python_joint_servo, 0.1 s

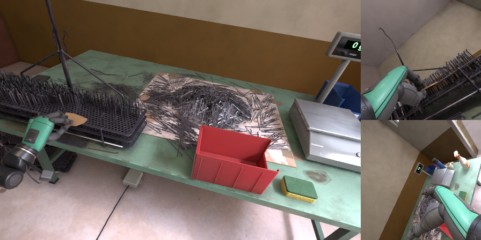R joints 22 62 47 144 68 -89 133, 400 -315 584, 81 59 -6, 55 -78 -31, 96, tips 15 -12 123, 21 106 124, 4 106 125, -13 107 122, -28 104 102. L joints -8 22 0 93 24 28 -1, 537 325 89, 92 0 -39, -39 0 -92, 0, tips 15 -38 123, 24 -52 126, 6 -53 124, -10 -40 62, -21 -39 55. Torso joints 227. Camera 120 -131 537, 79 13 -60, 24 -96 11
right.servo_j([0.381, 1.084, 0.817, 2.510, 1.186, -1.559, 2.329])
right.gripper.move(0.096)
right.move_thumb(0.015, -0.012, 0.123)
right.move_index(0.021, 0.106, 0.124)
right.move_middle(0.004, 0.106, 0.125)
right.move_ring(-0.013, 0.107, 0.122)
right.move_little(-0.028, 0.104, 0.102)
left.servo_j([-0.137, 0.392, 0.005, 1.615, 0.415, 0.482, -0.025])
left.gripper.move(0.000)
left.move_thumb(0.015, -0.038, 0.123)
left.move_index(0.024, -0.052, 0.126)
left.move_middle(0.006, -0.053, 0.124)
left.move_ring(-0.010, -0.040, 0.062)
left.move_little(-0.021, -0.039, 0.055)
torso.move(0.227)

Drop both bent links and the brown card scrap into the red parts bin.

left.servo_j([-0.149, 0.392, 0.020, 1.653, 0.419, 0.450, -0.031])
left.move_thumb(0.017, -0.050, 0.119)
left.move_index(0.021, -0.042, 0.122)
left.move_middle(0.006, -0.048, 0.122)
left.move_ring(-0.010, -0.040, 0.059)
left.move_little(-0.021, -0.039, 0.053)
